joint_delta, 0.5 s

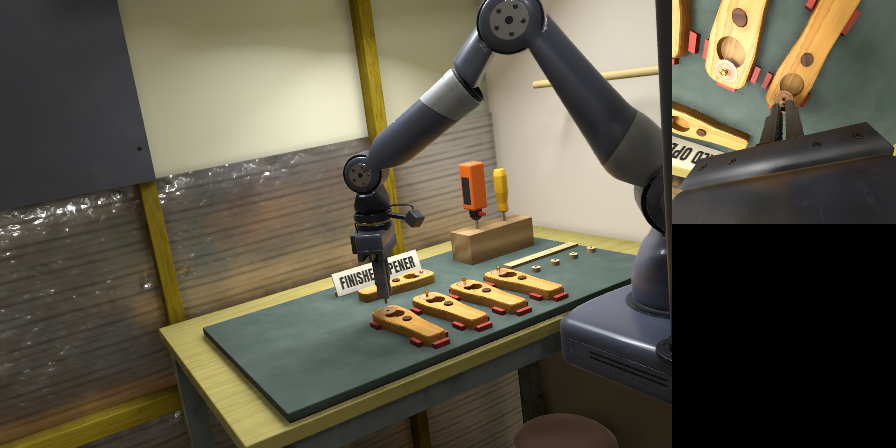R joints -44 41 81 0 57 -2, 409 338 77, 0 0 -100, -72 70 0, 8. Torso joints 519. Base. Camera -534 847 437, 89 -41 -20, -44 -88 -15

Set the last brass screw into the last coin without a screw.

R499520507500473501498
